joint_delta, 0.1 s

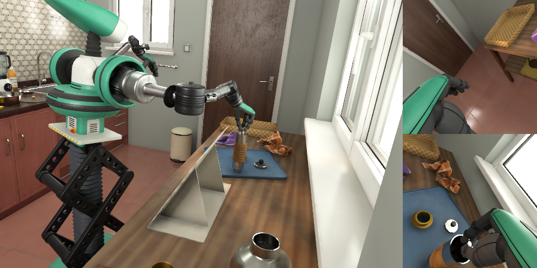R joints 60 86 -56 108 -120 59 -133, 508 -442 226, 6 0 -100, 95 -32 6, 2, tips 16 37 125, 24 52 125, 6 56 126, -10 42 59, -22 40 54. L joints 64 47 -25 100 52 -101 25, 546 295 367, 0 0 -100, -100 0 0, 96, tips 15 12 123, 21 -106 124, 4 -106 125, -13 -107 122, -28 -104 102. Torso joints 303. Base. Camera -602 -1156 597, 72 62 -30, 67 -74 7

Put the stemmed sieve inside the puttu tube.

R484496489497481480513498t499508498i500499500m500494497r500500499l500500500 L500500500499500500500500 B500500500
